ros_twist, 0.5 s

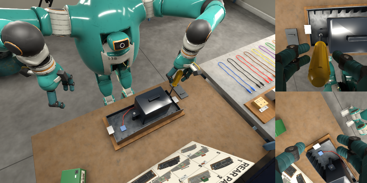R 367 -306 308, 0 0 -100, -86 51 0, 55, tips 0 -37 146, 12 35 147, -12 35 147. L 457 146 266, 0 1 -100, -9 -100 -1, 38, tips 0 28 145, 12 -27 147, -12 -27 146. Base. Camera 706 -221 742, -47 30 -83, 47 88 6

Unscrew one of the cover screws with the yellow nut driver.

right_twist: {linear: {x: 0.000, y: 0.000, z: 0.000}, angular: {x: 0.00, y: 0.00, z: 0.00}}
right_gripper: {position: 0.056}
right_thumb: {thumb_x: 0.000, thumb_y: 0.000, thumb_z: 0.000}
right_index: {index_x: 0.000, index_y: 0.000, index_z: 0.000}
right_middle: {middle_x: 0.000, middle_y: 0.000, middle_z: 0.000}
left_twist: {linear: {x: -0.002, y: 0.002, z: 0.000}, angular: {x: -0.02, y: 0.01, z: -2.11}}
left_gripper: {position: 0.038}
left_thumb: {thumb_x: 0.000, thumb_y: 0.000, thumb_z: 0.000}
left_index: {index_x: 0.000, index_y: 0.000, index_z: 0.000}
left_middle: {middle_x: 0.000, middle_y: 0.000, middle_z: 0.000}
cmd_vel: {linear: {x: 0.000, y: 0.000}, angular: {z: 0.000}}
